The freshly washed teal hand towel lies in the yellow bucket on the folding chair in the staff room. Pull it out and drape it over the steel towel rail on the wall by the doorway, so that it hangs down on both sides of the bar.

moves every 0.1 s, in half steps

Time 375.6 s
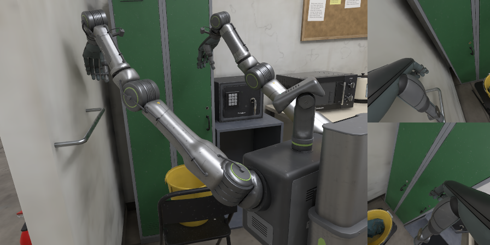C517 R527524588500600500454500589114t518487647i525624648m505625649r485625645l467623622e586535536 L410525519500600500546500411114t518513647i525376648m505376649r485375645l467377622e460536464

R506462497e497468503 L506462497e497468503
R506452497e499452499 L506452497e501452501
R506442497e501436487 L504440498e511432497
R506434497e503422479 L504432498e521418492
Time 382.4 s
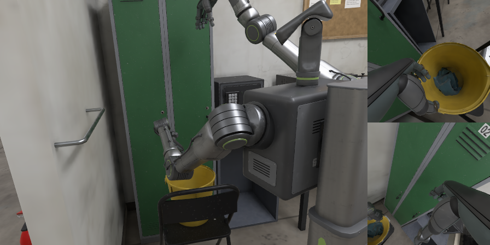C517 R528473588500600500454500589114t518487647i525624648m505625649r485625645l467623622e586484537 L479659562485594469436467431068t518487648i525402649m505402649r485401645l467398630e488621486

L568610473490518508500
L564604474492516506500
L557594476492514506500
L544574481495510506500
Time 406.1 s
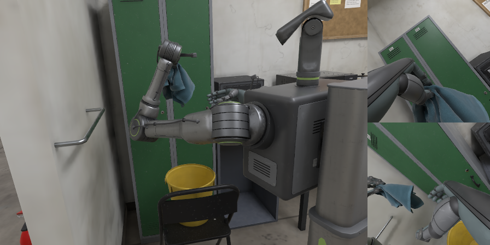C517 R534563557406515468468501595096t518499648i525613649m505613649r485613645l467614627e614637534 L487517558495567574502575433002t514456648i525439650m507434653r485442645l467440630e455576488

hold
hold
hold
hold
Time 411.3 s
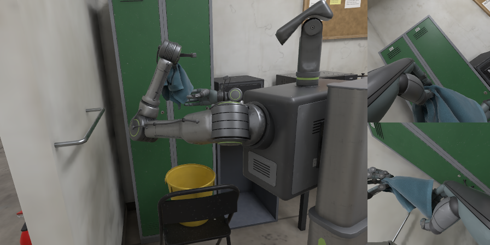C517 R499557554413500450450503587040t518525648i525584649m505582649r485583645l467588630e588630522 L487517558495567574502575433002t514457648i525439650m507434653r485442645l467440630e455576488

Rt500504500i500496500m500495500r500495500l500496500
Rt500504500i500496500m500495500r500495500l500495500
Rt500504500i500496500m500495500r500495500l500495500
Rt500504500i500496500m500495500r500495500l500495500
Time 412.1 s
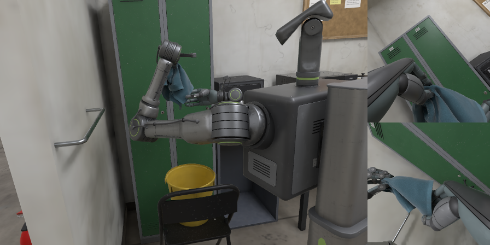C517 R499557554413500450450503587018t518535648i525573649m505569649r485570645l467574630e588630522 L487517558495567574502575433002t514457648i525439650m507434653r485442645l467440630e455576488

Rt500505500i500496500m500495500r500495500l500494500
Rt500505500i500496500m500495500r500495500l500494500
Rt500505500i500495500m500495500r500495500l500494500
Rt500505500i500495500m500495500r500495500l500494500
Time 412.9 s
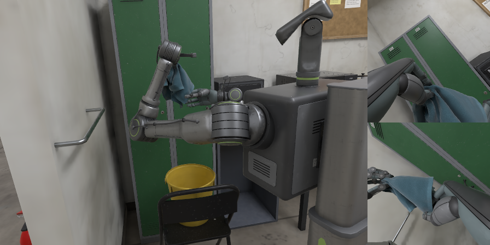C517 R499557554413500450450503587000t518543649i525563650m505560651r485558645l467560630e588630522 L487517558495567574502575433002t514457648i525439650m507434653r485442645l467440630e455576488

Rt500508499i500493499
Rt501512497m500495498r500499500
Rt502526490i499486494m500491495
Rt504539482i498480491m501488493
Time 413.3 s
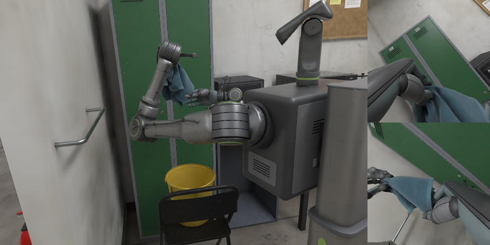C517 R499557554413500450450503587000t519545649i526562650m504559650r485557645l468560630e588630522 L487517558495567574502575433002t514457648i525439650m507434653r485442645l467440630e455576488

Rt504541480i497478490m502488493
hold
hold
Rt503539481
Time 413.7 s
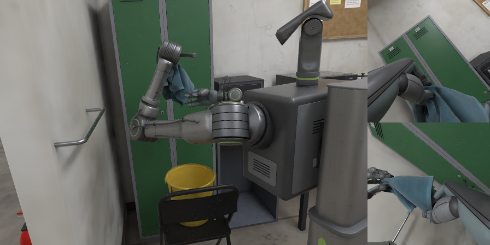C517 R499557554413500450450503587000t520546649i527562650m508560651r485557645l468560630e588630522 L487517558495567574502575433002t514457648i525439650m507434653r485442645l467440630e455576488

hold
hold
hold
hold
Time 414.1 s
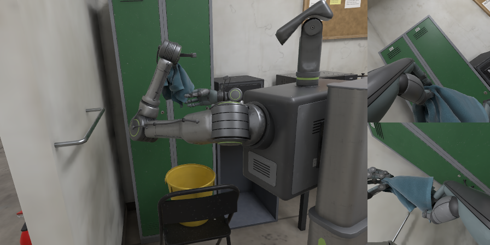C517 R499557554413500450450503587000t521546649i527562650m508560651r485557645l468560630e588630522 L487517558495567574502575433002t514457648i525439650m507434653r485442645l467440630e455576488

R504498498
hold
hold
hold
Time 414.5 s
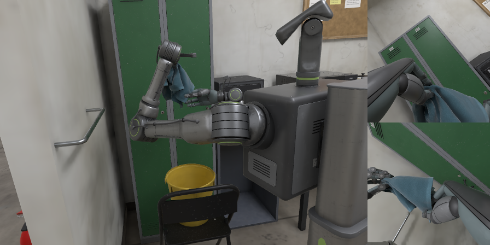C517 R499557554413500450450503587000t521546649i527562650m508560651r485557645l468560630e588630522 L487517558495567574502575433002t514457648i525439650m507434653r485442645l467440630e455576488

hold
hold
hold
hold
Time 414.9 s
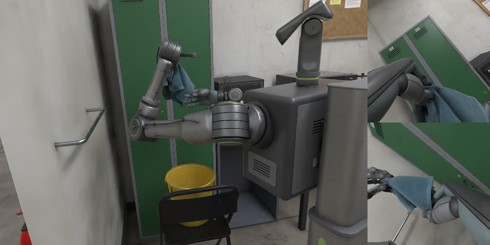C517 R499557554413500450450503587000t521546649i527562650m508560651r485557645l468560630e588630522 L487517558495567574502575433002t514457648i525439650m507434653r485442645l467440630e455576488

R512490505507502498500 L500500494501500501500
R519480512515502495500 L494502492503502503500
R528466520525504493500 L487506488504504501500
R532456524532506491500 L482510487504506501500
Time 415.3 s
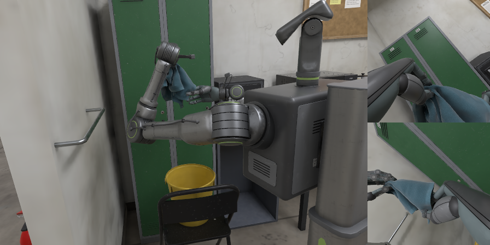C517 R502554556413507452451496587000t521546649i527562650m508560651r485557645l468560630e590628527 L485518557495565575500576435002t514456648i525439650m507434653r485442645l467440630e453577486

R535446527539508490500 L479514484507508501500
R535440527543508488500 L482518484507508501500
R532434524545508489500 L485522487507510501500
R529432521545508489500 L490522488506510500500
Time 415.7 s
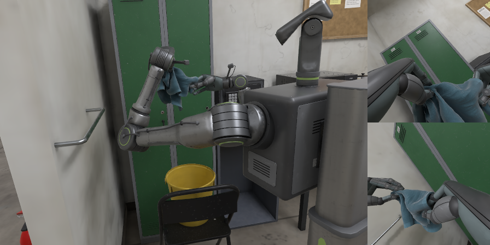C517 R507545562412525460455476586000t521546649i527563650m508560651r485557645l468560630e593619541 L481521555499563578496578437002t514456648i525439650m507434653r485442645l467440630e447581476

R528432520543508488500 L491522492506510500500
R528434517543508488500 L493522493506510500500
R523434516543508488500 L494524495507510498500
R520434513543508488500 L497524497507510498500
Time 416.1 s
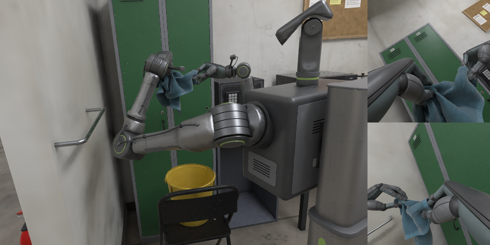C517 R511534566413540473456458579000t521547649i527563650m508560651r485557645l468560630e595608552 L480525554504560580493580440002t514456648i525439650m506434653r485442645l467440630e443586469

R515432511542508487500 L501526499507510498500
R512432508542508487500 L506526503507512498500
R506430505541508488500 L512528505506514497500
R502432504541508488500 L516528509506514497500
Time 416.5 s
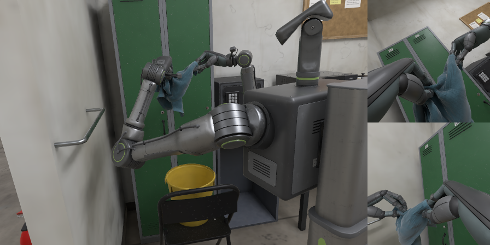C517 R512523568415552489456442569000t521547649i527563650m508560651r485557645l468560630e593594559 L481530555511557582490582444002t514456648i525439650m506434653r485442645l467440630e442592463

R494432500539506487500 L522526509507514495500
R491436498539506487500 L525524512508512497500
R486438495539506487500 L530522514510514495500
R483442492539506487500 L533520517510514495500
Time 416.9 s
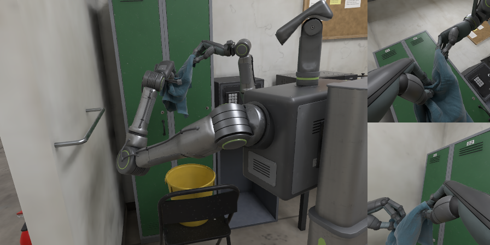C517 R510513569420560505453431555000t521547649i527563650m508560651r485557645l468560630e588582561 L485535557518553583488585449002t514456648i525439650m506433653r485442645l467440630e446600463

R478446491536504487500 L536514517510514495500
R478454491533504487500 L536512517507512495500
R481464491526504489500 L533508514507510495500
R487472494521502492500 L527504512506508497500
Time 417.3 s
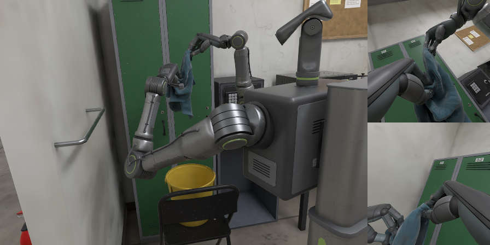C517 R506506568425564519448426543000t521547649i527563650m508560651r485557645l468560630e582573559 L491537560526548584487588454002t514456648i525439650m507433653r485442645l467440630e452606466

R494482495 L517500508
hold
L506498500
hold
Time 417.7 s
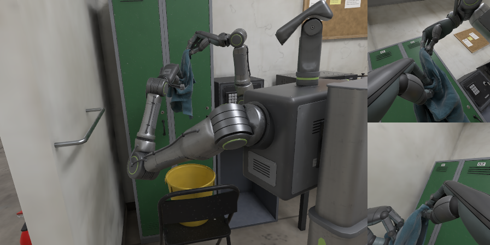C517 R505504568426564521447425540000t521547649i527563650m508560651r485557645l468560630e580570559 L492537561527547584487588454002t514456648i525439650m507433653r485442645l467440630e454608468

hold
hold
hold
L506498500
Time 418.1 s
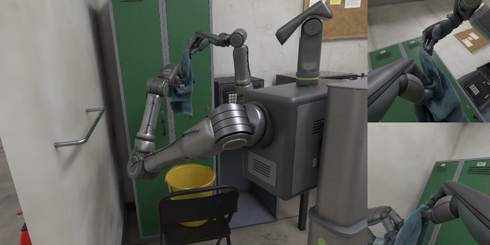C517 R505504568426564521447425540000t521547649i527563650m508560651r485557645l468560630e580571559 L492537561527547584487588454002t514456648i525438650m507433653r485442645l467440630e454608467

hold
hold
hold
hold
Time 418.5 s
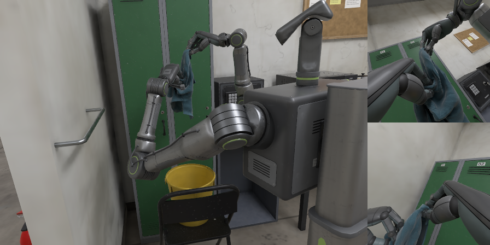C517 R505504568426564521447425540000t521547649i527563650m508560651r485557645l468560630e580571559 L492537561527547584487588454002t514456648i525438650m507433653r485442645l467440630e454608468

hold
L503496500
hold
hold
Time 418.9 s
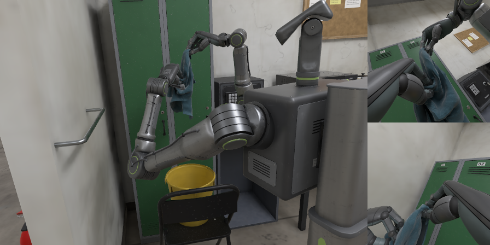C517 R505504568426564521447425540000t521547649i527563650m508560651r485557645l468560630e580571559 L492537561527547584487588454002t514456648i525438650m507433653r485442645l467440630e454608468

hold
hold
hold
hold
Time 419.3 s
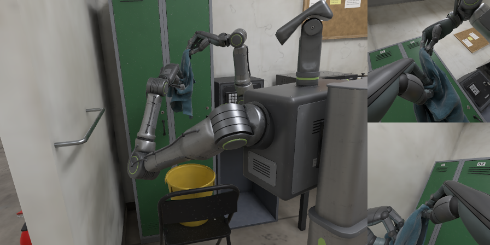C517 R505504568426564521447425540000t521547649i527563650m508560651r485557645l468560630e580571559 L492537561527547584487588454002t514456648i525438650m507433653r485442645l467440630e454608468

hold
hold
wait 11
Lt506475490i499513495m499511493r500495500l499494500
Lt504496497i500494500m498495498r499484501l499485501
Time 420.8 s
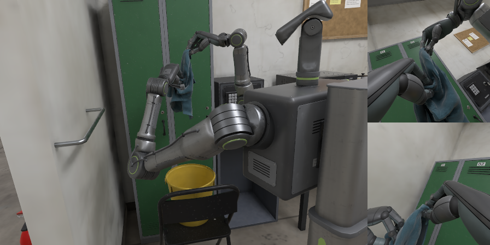C517 R505504568426564521447425540000t521547649i527563650m508560651r485557645l468560630e580571559 L492537561527547584487588454002t514456648i525438650m506433653r485441645l467439630e454608468

Lt504511500i500485499m499491496r500482500l500482500
Lt504514501i500483500m500489497l501483500
Lt502515501i500484498m500490497r501491499l501491499
Lt500507501i500494500m500495500l501495499
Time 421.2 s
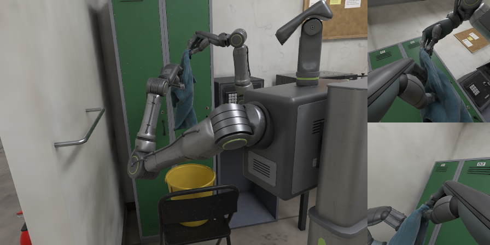C517 R505504568426564521447425540000t521547649i527563650m508560651r485557645l468560630e580571559 L492537561527547584487588455029t518468648i525420650m505421649r485423645l467419630e454608468

Lt500501500i500500499r500497500
L503498497500500497500t500501500i500500501m500499500r500497500l500497500
L495496487495498485500t500504500i500496500m500495500r500494500l500494500
L488494478490496472500t500508500i500492500m500492500r500491500l500491500
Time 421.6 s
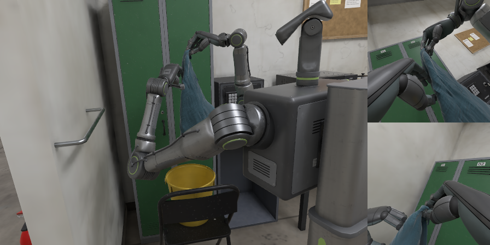C517 R505504568426564521447425540000t521547649i527563650m508560651r485557645l468560630e580571559 L492537561528547583489588454035t518471648i525418650m505418649r485417645l467415630e454608467

L483492471486494462500t500510500i500490499m500490500r500490500l500490500
L482492470484494458500t500511500i500489500m500489500r500490500l500491500
L482492470484494458500t500511500i500489500m500489500r500489500l500490500
L482492470484494458500t500511500i500489500m500489500r500489500l500489500
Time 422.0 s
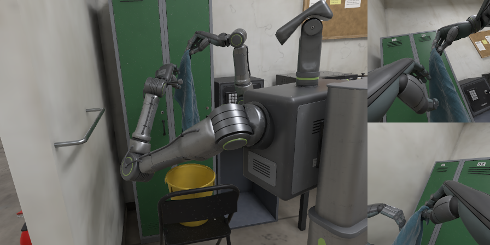C517 R505504568426564521447425540000t521547649i527563650m508560651r485557645l468560630e580571559 L489536556537547580512583446061t518484648i525405649m505404649r485404645l467402630e449606461

L482492470487494458500
L483492468487492458500
L483492468485492457500
L486490465485492457500
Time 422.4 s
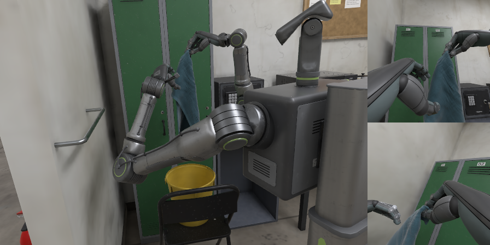C517 R505504568426564521447425540000t521547649i527563650m508560651r485557645l468560630e581571559 L485535550545543578534573440075t518491648i525398649m505397649r485397645l467394630e443603454

L487490467487494458500
L490490466487494458500
L491490468488494457500
L494488468488492457500
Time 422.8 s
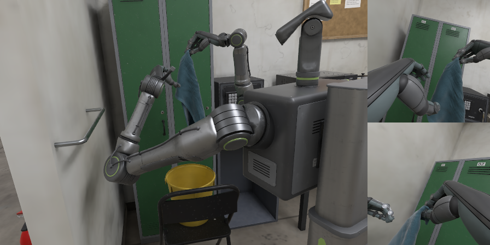C517 R505504568426564521447425540000t521547649i527563650m508560651r485557645l468560630e581571559 L483533545553536577554556437075t518491648i525398649m505397649r485397645l467394630e438599448

L497488468488492457500
L499486469488492457500
L499486472488492457500
L499488472490492458500
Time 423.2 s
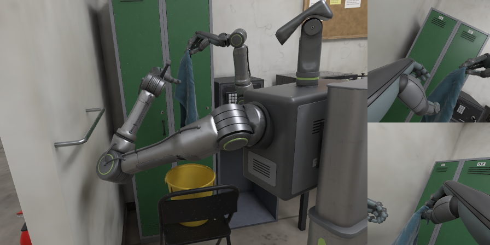C517 R505504568426564521447425540000t521547649i527563650m508560651r485557645l468560630e581571559 L482531539557527578570535437075t518491648i525398649m505397649r485397645l467394630e435595443

L500488473491492457500
L500490476491494459500
L502492483494496471500
hold
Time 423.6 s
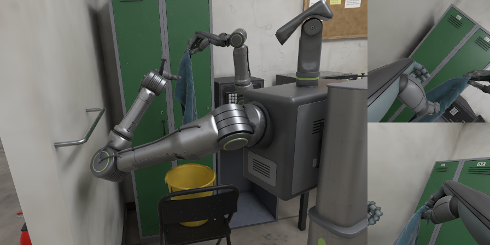C517 R505504568426564521447425540000t521547649i527563650m508560651r485557645l468560630e581571559 L482529536559517579578515439075t518491648i525398649m505397649r485397645l467394630e432590439

hold
hold
hold
hold
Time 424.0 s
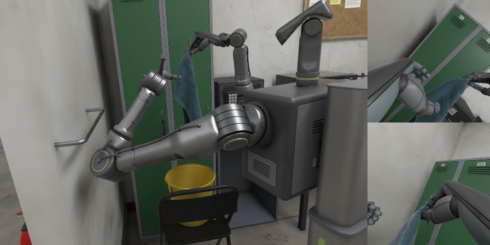C517 R505504568426564521447425540000t521547649i527563650m508560651r485557645l468560630e581571559 L482529535559515579578512439075t518491648i525398649m505397649r485397645l467394630e432590439

hold
hold
hold
hold
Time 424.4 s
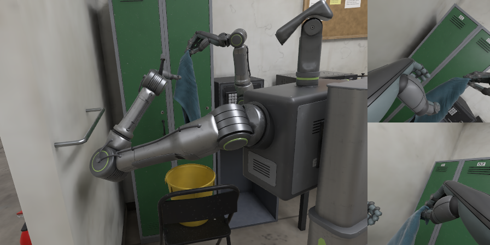C517 R505504568426564521447425540000t521547649i527563650m508560651r485557645l468560630e581571559 L482529535559515579578512439075t518491648i525398649m505397649r485397645l467394630e432590439

hold
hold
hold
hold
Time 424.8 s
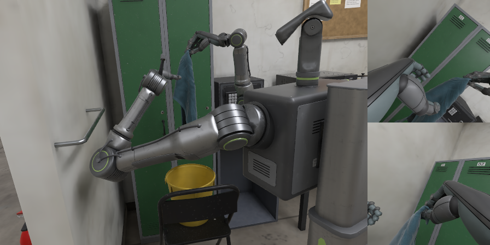C517 R505504568426564521447425540000t521547649i527563650m508560651r485557645l468560630e581571559 L482529535559515579578512439075t518491648i525398649m505397649r485397645l467394630e432590439

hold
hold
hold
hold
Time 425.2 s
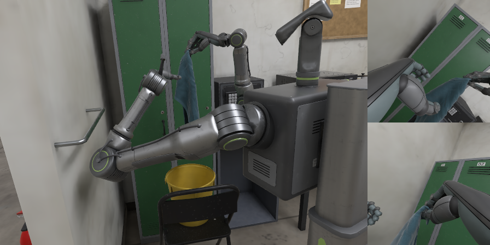C517 R505504568426564521447425540000t521547649i527563650m508560651r485557645l468560630e581571559 L482529535559515579578512439075t518491648i525398649m505397649r485397645l467394630e432590439

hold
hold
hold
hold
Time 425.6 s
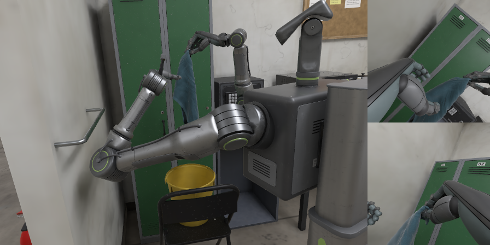C517 R505504568426564521447425540000t521547649i527563650m508560651r485557645l468560630e581571559 L482529535559515579578512439075t518491648i525398649m505397649r485397645l467394630e432590439

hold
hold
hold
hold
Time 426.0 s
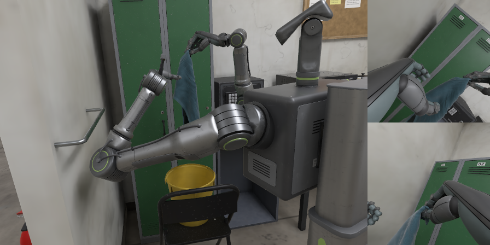C517 R505504568426564521447425540000t521547649i527563650m508560651r485557645l468560630e581571559 L482529535559515579578512439075t518491648i525398649m505397649r485397645l467394630e432590439

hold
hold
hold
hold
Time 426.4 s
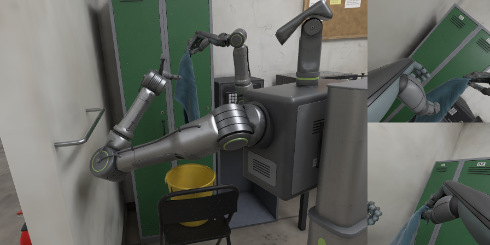C517 R505504568426564521447425540000t521547649i527563650m508560651r485557645l468560630e581571559 L482529535559515579578512439075t518491648i525398649m505397649r485397645l467394630e432590439

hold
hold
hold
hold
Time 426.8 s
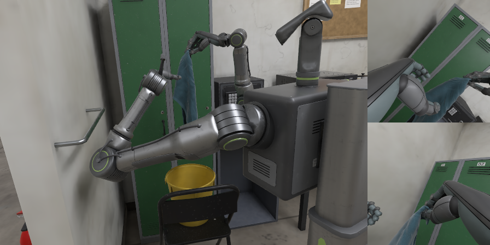C517 R505504568426564521447425540000t521547649i527563650m508560651r485557645l468560630e581571559 L482529535559515579578512439075t518491648i525398649m505397649r485397645l467394630e432590439

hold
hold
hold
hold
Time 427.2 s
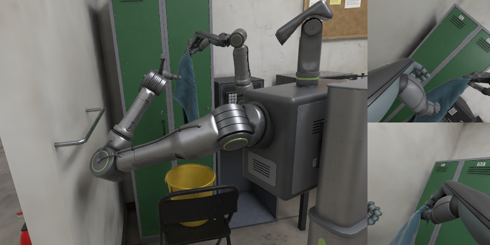C517 R505504568426564521447425540000t521547649i527563650m508560651r485557645l468560630e581571559 L482529535559515579578512439075t518491648i525398649m505397649r485397645l467394630e432590439

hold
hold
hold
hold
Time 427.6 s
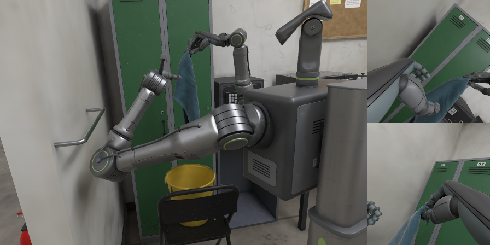C517 R505504568426564521447425540000t521547649i527563650m508560651r485557645l468560630e581571559 L482529535559515579578512439075t518491648i525398649m505397649r485397645l467394630e432590439

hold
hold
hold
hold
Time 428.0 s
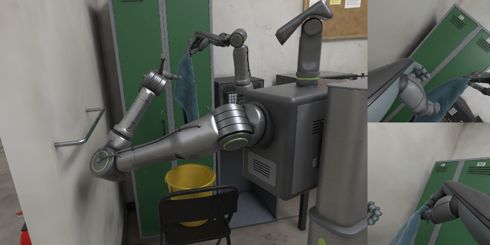C517 R505504568426564521447425540000t521547649i527563650m508560651r485557645l468560630e581571559 L482529535559515579578512439075t518491648i525398649m505397649r485397645l467394630e432590439

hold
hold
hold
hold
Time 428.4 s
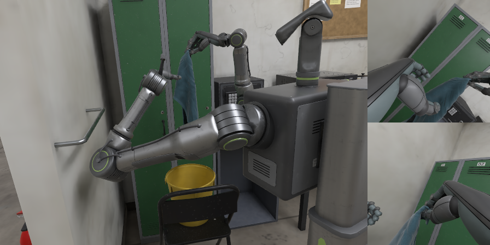C517 R505504568426564521447425540000t521547649i527563650m508560651r485557645l468560630e581571559 L482529535559515579578512439075t518491648i525398649m505397649r485397645l467394630e432590439

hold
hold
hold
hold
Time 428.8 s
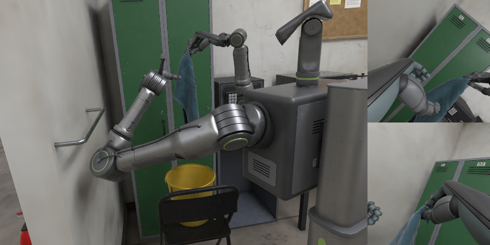C517 R505504568426564521447425540000t521547649i527563650m508560651r485557645l468560630e581571559 L482529535559515579578512439075t518491648i525398649m505397649r485397645l467394630e432590439

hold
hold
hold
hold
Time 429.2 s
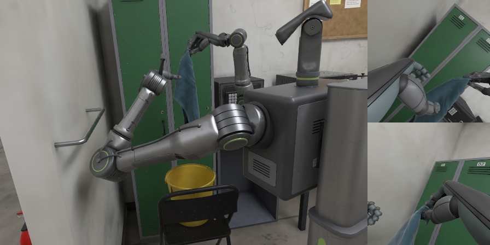C517 R505504568426564521447425540000t521547649i527563650m508560651r485557645l468560630e581571559 L482529535559515579578512439075t518491648i525398649m505397649r485397645l467394630e432590439

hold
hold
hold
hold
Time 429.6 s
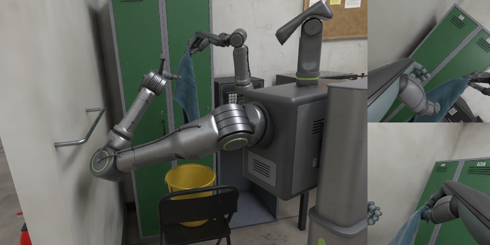C517 R505504568426564521447425540000t521547649i527563650m508560651r485557645l468560630e581571559 L482529535559515579578512439075t518491648i525398649m505397649r485397645l467394630e432590439

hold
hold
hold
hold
